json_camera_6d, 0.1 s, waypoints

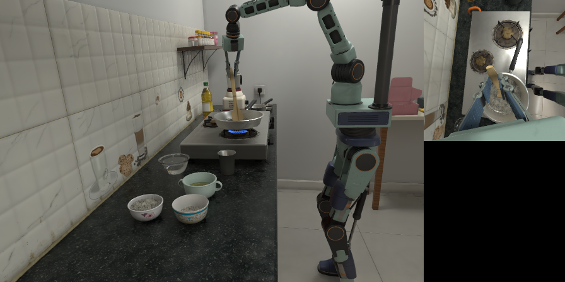R 102 -343 1481, 2 80 61, 99 -10 10, 20. Base. Camera 501, -6 -95 -29
{"arm": {"position": [0.102, -0.343, 1.481], "rotation": [-0.142, -0.597, 0.789, 0.990, -0.099, 0.102], "gripper": 0.020}, "base": [0.000, 0.000, 0.000]}

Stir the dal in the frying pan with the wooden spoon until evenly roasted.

{"arm": {"position": [0.101, -0.343, 1.481], "rotation": [-0.139, -0.604, 0.784, 0.990, -0.095, 0.103], "gripper": 0.000}, "base": [0.000, 0.000, -0.001]}
